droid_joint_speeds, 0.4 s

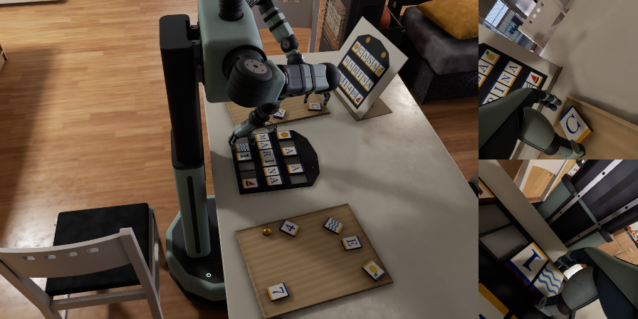R joints 73 -22 42 96 35 -14 -154, 96 46 22, -1 -2 -100, -100 -2 1, 52, tips 13 6 105, 20 71 105, 6 71 105, -8 36 47. L joints 62 61 68 109 6 38 -83, 425 242 45, -1 0 -100, -98 19 1, 67, tips 13 0 105, 20 -79 105, 5 -79 105, -8 -34 56. Torso joints 824. Base. Camera -74 -1090 1170, 9 68 -73, 99 -13 0

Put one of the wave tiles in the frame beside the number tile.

[0.00, -0.01, 0.00, 0.00, 0.00, 0.00, 0.01, 0.31, 0.000, -0.018, 0.000, 0.000, 0.011, 0.000, 0.000, 0.010, -0.001, 0.000, 0.000, 0.000, 0.00, 0.00, 0.00, 0.00, 0.00, 0.00, 0.00, 0.16, 0.000, 0.000, 0.000, 0.000, 0.000, 0.000, 0.000, 0.000, 0.000, 0.000, 0.000, 0.000, 0.000, 0.000, 0.000, 0.000]
